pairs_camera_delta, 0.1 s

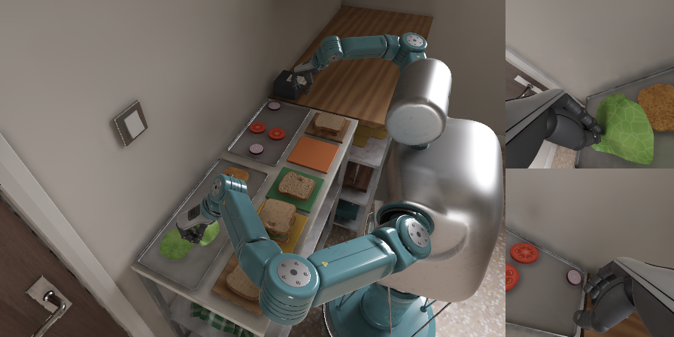R 197 -319 1313, 4 70 71, -70 -49 52, 33, tips 15 23 124, 21 71 125, 4 71 125. L -157 189 909, 3 70 71, 99 -10 6, 0, tips 14 -40 125, 23 -50 126, 5 -45 125. Base. Camera 864, -4 -70 -71

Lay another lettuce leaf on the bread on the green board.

R: position x=+0 y=+0 z=+0 rotation rx=+0.1 ry=-0.1 rz=+0.0 grip=-1 thumb thumb_x=+0 thumb_y=+0 thumb_z=+0 index index_x=+0 index_y=+0 index_z=+0 middle middle_x=+0 middle_y=+0 middle_z=+0 | L: position x=+41 y=-38 z=+8 rotation rx=-0.1 ry=+3.1 rz=+2.5 thumb thumb_x=+2 thumb_y=-12 thumb_z=-4 index index_x=-2 index_y=+9 index_z=-4 middle middle_x=+0 middle_y=+2 middle_z=-1
